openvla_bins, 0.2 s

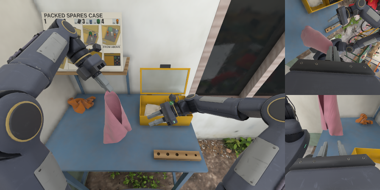R 41 129 611, -90 40 17, -15 -65 74, 33. L -128 -23 458, 57 75 35, 69 -20 -69, 2. Base. Head 0 41. Camera 697, 0 -75 -66

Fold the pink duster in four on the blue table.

128 128 128 128 128 128 75 127 128 128 117 121 112 1 128 128 128 128 128
